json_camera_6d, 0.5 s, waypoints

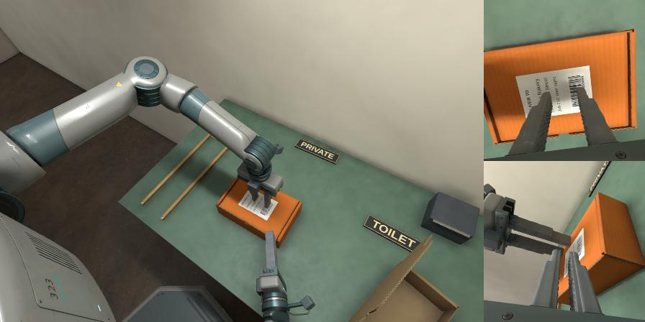R 84 226 839, 0 -73 68, 29 65 70, 12. L 64 130 932, 9 58 81, 83 41 -38, 37. Base. Camera 946, -9 -57 -81
{"right": {"position": [0.084, 0.226, 0.839], "rotation": [0.958, -0.196, -0.209, 0.286, 0.655, 0.699], "gripper": 0.012}, "left": {"position": [0.064, 0.130, 0.932], "rotation": [0.547, -0.710, 0.444, 0.833, 0.406, -0.377], "gripper": 0.037}, "base": [0.000, 0.000, 0.000]}

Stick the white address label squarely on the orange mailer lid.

{"right": {"position": [0.092, 0.215, 0.772], "rotation": [0.959, -0.196, -0.207, 0.285, 0.655, 0.700], "gripper": 0.070}, "left": {"position": [-0.038, 0.054, 0.903], "rotation": [0.547, -0.708, 0.446, 0.833, 0.407, -0.376], "gripper": 0.070}, "base": [0.000, 0.000, 0.000]}
